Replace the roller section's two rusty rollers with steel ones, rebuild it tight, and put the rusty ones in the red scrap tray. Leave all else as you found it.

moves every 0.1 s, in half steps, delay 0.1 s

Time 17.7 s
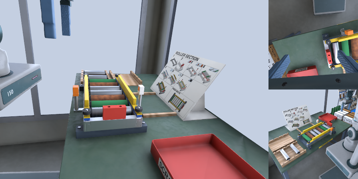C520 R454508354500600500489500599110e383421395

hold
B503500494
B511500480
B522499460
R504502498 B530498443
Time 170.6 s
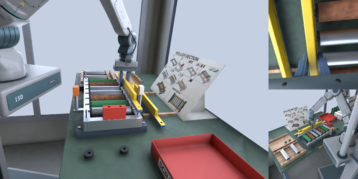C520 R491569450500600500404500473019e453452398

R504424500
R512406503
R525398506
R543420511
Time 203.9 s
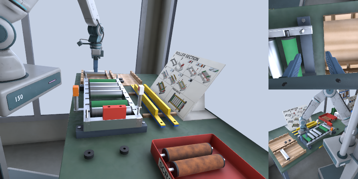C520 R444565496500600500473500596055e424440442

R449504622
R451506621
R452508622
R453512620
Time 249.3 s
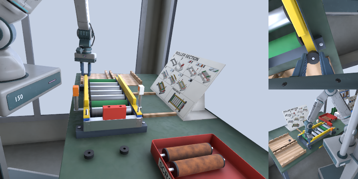C520 R434571484501600500401501512027e431440434

R496502502499628503500
R496502502501628502500
R496502502501626502500
R496502502501626502500
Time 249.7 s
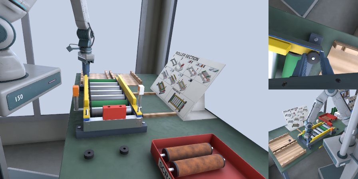C520 R434571484501600500445501584027e422437439

R498502501501626502500e472498520
R498502501501626502500
R498502501501626502500
R498502501503628501500
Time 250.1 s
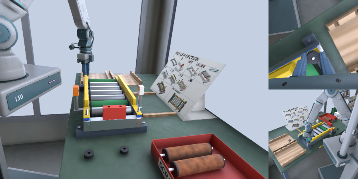C520 R434571484501600499528501596027e415436444

R498502501503628501500
R498502501503626501500
R499502503500626500500
R501502502500624500500
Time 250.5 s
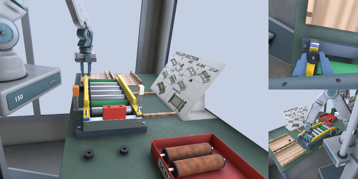C520 R434571484500600500591500541027e408436448

R501502502502612499500e474504519
R501502502502594499514
R501502502500558500512
hold
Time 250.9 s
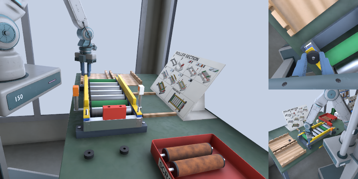C520 R433571484500600500594500467029e402437452

hold
hold
hold
hold
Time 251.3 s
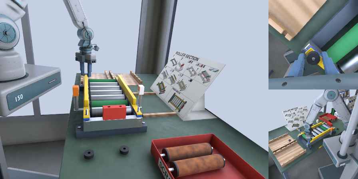C520 R433571484500600500590500457039e401437453

R500500500502454499500
R500500500500404500500
R500500500500378500500
R500500500500376500500
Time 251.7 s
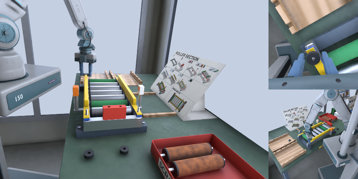C520 R433571484500600500600500497039e404437451

R498500501500378500500
R499498498500378500500
R498500501500376500500
R500500500500376500500
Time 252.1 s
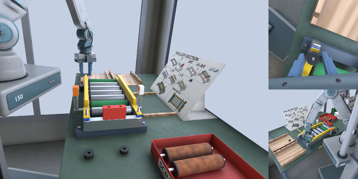C520 R433571484500600500575500566039e411436447

R500500500500376500500e543504473
R500500500500378500500
R499500498501378502500
R498500501501378502500
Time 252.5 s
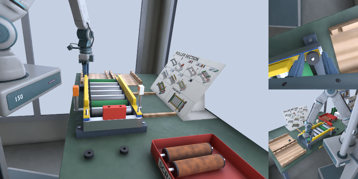C520 R434571484500600500487500599039e418437442

R498500501500376500500
R500500500502376499500
R500500500502378499500
R499500498500378500500
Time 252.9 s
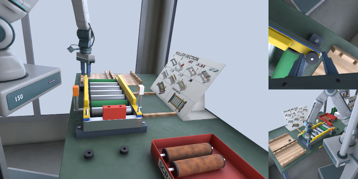C520 R433571484500600500416500554039e426439437

R498498501500376500500
R498500501502376499500
R500500500502378499500
R499500498502378499500
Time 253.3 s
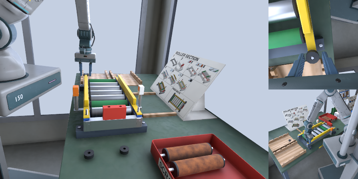C520 R433571484500600500404500471039e434442432

R500498500502376499500
R499500498502376499500e545530470
R500500500501378497500
R500500500501378497500
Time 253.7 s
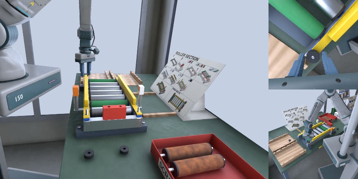C520 R433571484500600500460500408039e443447426

R500500500502376499500
R499500498500376500500
R500500500502376499500
R500500500502376499500e538540478
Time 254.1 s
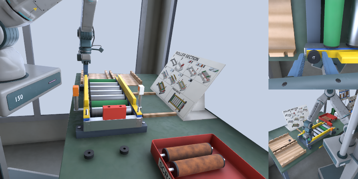C520 R433571484500600500544500410039e451453421

R500500500502378499500
R502500499502380499500
R500500500502390499500
R499500498501408497483
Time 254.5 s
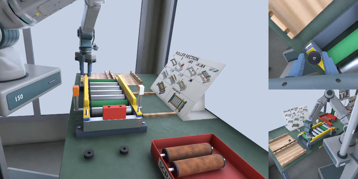C520 R434571484500600500597500474039e457460417

R499500498500444500500e514520491
R500500500500478500500
hold
hold
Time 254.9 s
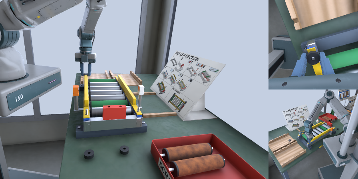C520 R434571484500600500600500507029e460464415

R496500502501500502492
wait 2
R496500502500550500500
R496500502499598503500
R496500502499624503500e475468516
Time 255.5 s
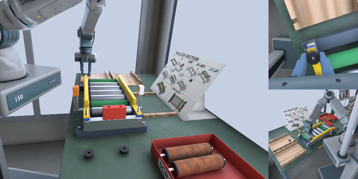C520 R434571484501600500600499498029e459463415

R496500500499626503500
R496500500499626503500
R495500503499626503500
R495500503499626503500e466468523
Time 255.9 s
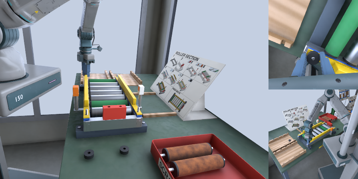C520 R434571484501600500564499423029e453456419

R495500503499628503500
R495502503499628503500
R495502503499626503500
R495502503499626503500
